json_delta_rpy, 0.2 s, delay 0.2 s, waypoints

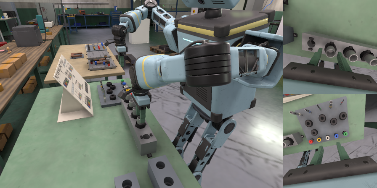R 376 -402 1059, -1 -1 -100, -1 -100 1, 43. L 401 82 966, 0 0 -100, -1 -100 0, 49. Base. Camera 592 655 1413, -28 -83 -48, -95 32 1

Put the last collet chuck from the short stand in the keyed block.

{"right": {"position": {"x": 0.6, "y": 0.5, "z": 0.4}, "rotation": {"roll": 0.3, "pitch": -0.5, "yaw": 0.4}}, "left": {"position": {"x": 8.3, "y": 25.6, "z": 23.2}, "rotation": {"roll": -0.1, "pitch": -0.3, "yaw": 0.6}}, "base": {"forward": -0.1, "left": 0.1, "turn_left": 0.0}}
